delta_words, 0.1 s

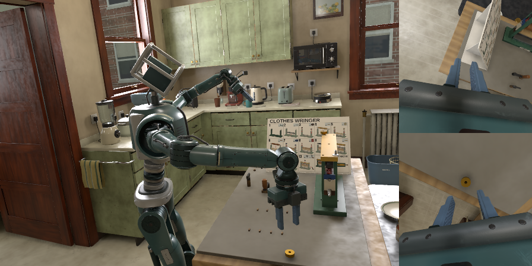R 225 525 899, 0 100 0, 94 0 35, 46. L 272 269 1844, 63 76 -14, -22 0 -98, 20. Base. Camera 655, -2 23 97, 100 10 0

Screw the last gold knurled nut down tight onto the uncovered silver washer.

R down 34 away 1 ccw 3 L right 0 B500500500
